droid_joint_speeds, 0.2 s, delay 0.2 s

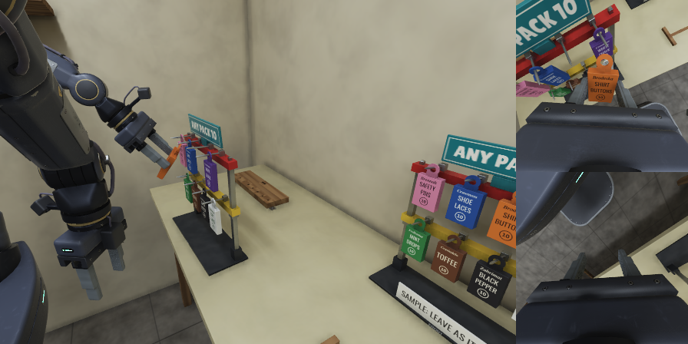R joints -16 41 32 123 -48 49 120, 292 2 198, -1 0 -100, 58 82 0, 60. L joints -47 4 -50 123 -13 16 -29, 466 222 334, 61 -15 -78, -46 -87 -20, 50. Torso joints 574. Base. Camera 353 -471 559, 45 81 -38, 87 -49 -2

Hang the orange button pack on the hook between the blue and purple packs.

[0.00, 0.00, 0.00, 0.00, 0.00, 0.00, 0.00, 0.45, 0.68, 0.17, 0.43, 0.42, -0.01, -1.22, 0.35, 0.58, 0.000, 0.000, 0.000, 0.00]
